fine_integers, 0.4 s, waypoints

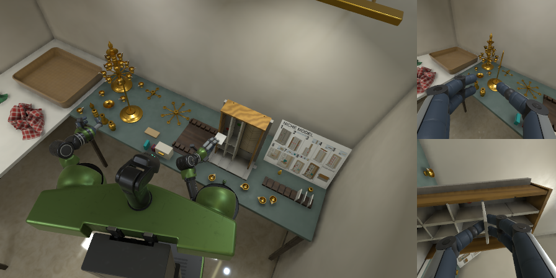R 595 -188 1065, 81 -57 10, -7 6 100, 0, tips 0 -10 144, 12 6 146, -12 6 146. L 501 437 1221, 91 25 -35, 26 -96 0, 34, tips 0 26 145, 12 -25 147, -12 -25 146. Base. Camera -217 -183 2276, 56 2 -83, 14 -99 6
59471,-18758,106521,13497,7042,7661,0,0,-967,14403,1152,632,14588,-1151,641,14559,50125,43672,122095,-24361,-3216,-16977,3367,0,2562,14516,1152,-2510,14678,-1151,-2520,14648,0,0,0

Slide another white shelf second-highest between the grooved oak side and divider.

59858,-18877,106507,13461,7082,7645,0,0,1023,13312,1152,-1059,13730,-1151,-956,13776,50125,43658,122099,-24352,-3204,-16978,3359,0,2570,14512,1151,-2521,14672,-1151,-2531,14642,1,3,0
